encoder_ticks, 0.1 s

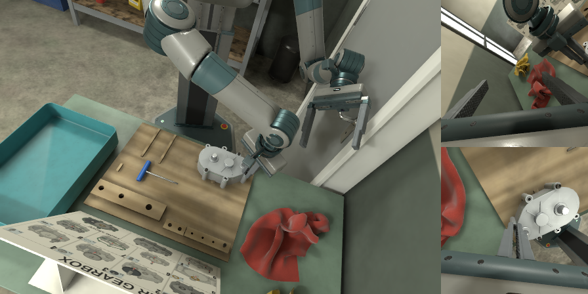R joints 78 -9 -104 50 -85 78 115, 629 125 76, -14 -2 -99, -81 -57 12, 8. L joints 8 27 4 128 38 -64 132, 643 289 268, 88 -32 -36, -48 -55 -68, 128. Torso joints 813. Base. Camera 1041 -102 757, -58 17 -79, 4 98 18
2934,1942,865,2621,1077,2933,3352,8,2138,2353,2090,3507,2478,1324,3548,128,813,0,0,2048

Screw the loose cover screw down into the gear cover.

2934,1940,864,2617,1077,2937,3355,0,2138,2353,2090,3507,2478,1324,3548,128,813,0,0,2048
